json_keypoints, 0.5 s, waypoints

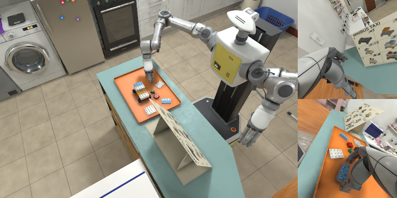R 535 -281 37, 0 0 -100, 40 92 0, 77, tips 11 4 134, 25 97 135, 7 97 135, -11 43 71. L 424 460 290, 0 0 -100, -91 -42 0, 104, tips 9 10 133, 25 -112 135, 6 -113 135, -11 -113 131. Base. Camera 977 633 1089, -25 -55 -79, -88 47 -5
{"right": {"points": [535.3, -280.9, 156.7, 515.7, -325.4, 36.8, 554.2, -236.5, 36.6], "thumb": [11.0, 4.3, 133.7], "index": [25.2, 97.4, 135.5], "middle": [7.2, 97.4, 135.2], "ring": [-10.7, 43.3, 71.3]}, "left": {"points": [423.5, 460.1, 410.4, 367.8, 433.5, 290.4, 480.0, 485.8, 290.5], "thumb": [8.8, 9.9, 133.1], "index": [24.9, -112.5, 134.8], "middle": [6.5, -112.6, 135.3], "ring": [-11.4, -113.2, 131.3]}, "base": [0.0, 0.0, 0.000]}

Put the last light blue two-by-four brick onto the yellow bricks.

{"right": {"points": [534.3, -281.3, 145.4, 517.6, -319.7, 25.4, 550.8, -243.0, 25.4], "thumb": [11.8, 13.7, 133.8], "index": [25.2, 90.7, 135.5], "middle": [6.7, 90.4, 134.7], "ring": [-10.7, 43.4, 70.4]}, "left": {"points": [423.2, 460.2, 410.5, 367.6, 433.5, 290.5, 479.7, 485.8, 290.6]}, "base": [-0.2, 0.1, 0.001]}
